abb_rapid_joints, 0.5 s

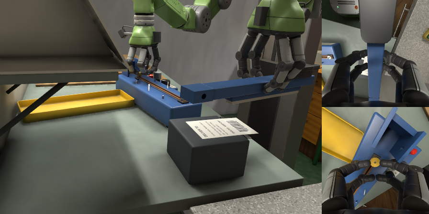R joints -21 8 39 66 120 151 -72, 514 -21 77, -2 3 -100, -85 -53 0, 17, tips 18 -16 130, 18 16 129, -18 9 128, -18 -9 128. L joints 26 -7 82 39 117 151 1, 482 396 160, 0 0 -100, 1 100 0, 29, tips 18 22 146, 18 -23 146, -18 -23 146, -18 22 146. Torso joints 819. Base. Camera 926 731 292, -50 -79 -35, -85 52 5
T_ROB_R: MoveAbsJ [-21.1,8.3,39.1,66.1,119.7,150.6,-72.2], vmax, fine, tool0;
T_ROB_R: g_MoveTo 16.9;
T_ROB_R: Set_thumb [18.0,-16.5,130.1];
T_ROB_R: Set_index [18.4,16.5,129.1];
T_ROB_R: Set_middle [-18.4,8.8,128.1];
T_ROB_R: Set_ring [-18.4,-8.7,128.1];
T_ROB_L: MoveAbsJ [26.3,-6.7,82.4,38.5,117.4,151.1,0.6], vmax, fine, tool0;
T_ROB_L: g_MoveTo 28.9;
T_ROB_L: Set_thumb [18.0,22.3,145.8];
T_ROB_L: Set_index [18.4,-22.5,145.6];
T_ROB_L: Set_middle [-18.4,-22.7,145.6];
T_ROB_L: Set_ring [-18.4,22.2,145.8];
Set_torso [818.7];
Set_base [0.0,0.0,0.0];

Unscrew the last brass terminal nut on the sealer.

T_ROB_R: MoveAbsJ [-20.8,16.3,24.2,75.2,118.4,151.5,-14.0], vmax, fine, tool0;
T_ROB_R: g_MoveTo 15.1;
T_ROB_R: Set_thumb [18.0,-15.2,130.3];
T_ROB_R: Set_index [18.4,15.6,130.2];
T_ROB_R: Set_middle [-18.4,13.9,130.2];
T_ROB_R: Set_ring [-18.4,-13.9,130.2];
T_ROB_L: MoveAbsJ [26.3,-6.9,82.7,38.5,117.2,151.3,0.4], vmax, fine, tool0;
T_ROB_L: g_MoveTo 14.2;
T_ROB_L: Set_thumb [17.9,-10.8,128.8];
T_ROB_L: Set_index [19.4,22.4,118.6];
T_ROB_L: Set_middle [-17.4,23.4,117.6];
T_ROB_L: Set_ring [-17.4,-23.7,116.9];
